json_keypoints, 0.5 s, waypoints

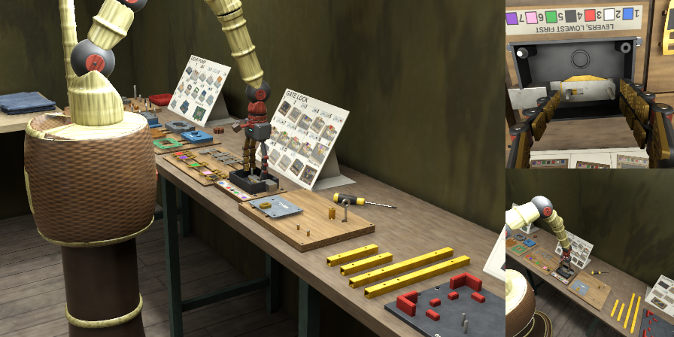R 553 48 59, -2 5 -100, -25 97 5, 84. Base. Camera -19 -1983 801, 25 91 -33, 96 -27 -1
{"arm": {"points": [554.5, 41.4, 178.3, 565.8, -2.5, 55.7, 539.6, 97.7, 61.3]}, "base": [0.0, 0.0, 0.000]}

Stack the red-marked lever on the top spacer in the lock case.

{"arm": {"points": [528.2, 98.6, 208.5, 551.3, 53.2, 85.9, 499.2, 153.9, 91.3]}, "base": [0.1, -0.1, 0.000]}
